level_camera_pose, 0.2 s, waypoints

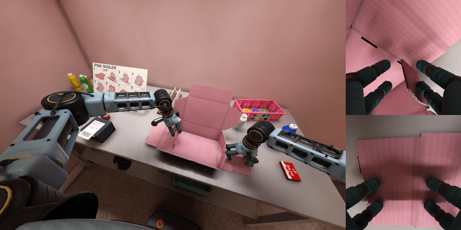R 327 565 261, 0 100 0, -95 0 30, 60, tips 19 -38 120, 19 38 120, -19 38 120, -19 -38 120. L 10 501 392, 23 97 6, -36 3 93, 36, tips 19 26 131, 19 -26 131, -19 -25 131, -19 28 131. Base. Head 17 45. Camera 572, 0 70 71, 100 0 0
R582641315500600500405500530060t500500500i500500500m500500500r500500500 L502625348523597506464503593036t500500500i500500500m500500500r500500500 B500500500 E500500

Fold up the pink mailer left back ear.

R582645315500600500405500530059t500502501i500501501m500503501r500501501 L515628344517598509430506571036r500497500 E499500
